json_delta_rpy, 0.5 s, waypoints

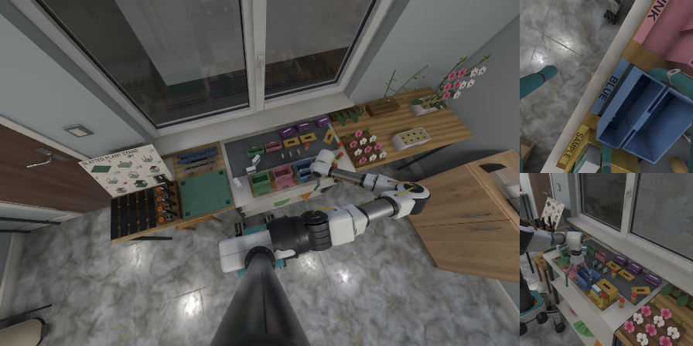R 338 -431 835, -1 0 -100, 100 7 -1, 145, tips 0 -84 199, 65 37 199, -67 39 199. Base. Camera 35 -24 1930, 35 -8 -93, -22 -97 -1

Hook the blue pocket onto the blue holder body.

{"arm": {"position": {"x": 0.4, "y": 0.0, "z": -14.8}, "rotation": {"roll": -0.5, "pitch": -0.3, "yaw": 0.0}, "grip": 0.74, "index": {"index_x": -16.1, "index_y": -2.4, "index_z": 1.5}, "middle": {"middle_x": 16.2, "middle_y": -3.2, "middle_z": 1.7}}, "base": {"forward": 0.0, "left": -0.1, "turn_left": 0.0}}
